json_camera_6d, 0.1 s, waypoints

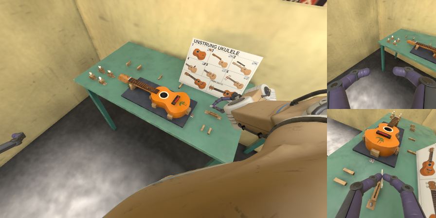R 293 -17 759, -73 15 67, 21 -88 43, 0, tips 0 -6 146, 0 9 146. L -501 86 427, -20 -42 89, 97 -18 13, 47, tips 0 32 130, 0 -31 131. Base. Head -28 54. Camera 685, 0 -58 -81
{"right": {"position": [0.293, -0.017, 0.759], "rotation": [-0.649, -0.453, -0.612, 0.212, -0.879, 0.426], "gripper": 0.000, "thumb": [0.000, -0.006, 0.146], "index": [0.000, 0.009, 0.146]}, "left": {"position": [-0.501, 0.086, 0.427], "rotation": [-0.105, -0.890, -0.444, 0.975, -0.181, 0.132], "gripper": 0.047, "thumb": [0.000, 0.032, 0.130], "index": [0.000, -0.031, 0.131]}, "base": [0.000, 0.000, 0.000], "head": [-0.491, 0.945]}

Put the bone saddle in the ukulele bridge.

{"right": {"position": [0.265, -0.032, 0.751], "rotation": [-0.728, 0.048, -0.684, -0.318, -0.907, 0.276], "gripper": 0.000, "thumb": [0.000, 0.000, 0.144], "index": [0.000, 0.000, 0.142]}, "left": {"position": [-0.501, 0.087, 0.427], "rotation": [-0.105, -0.890, -0.444, 0.975, -0.181, 0.131], "gripper": 0.047, "thumb": [0.000, 0.033, 0.131], "index": [0.000, -0.032, 0.131]}, "base": [0.000, 0.000, 0.000], "head": [-0.485, 0.943]}
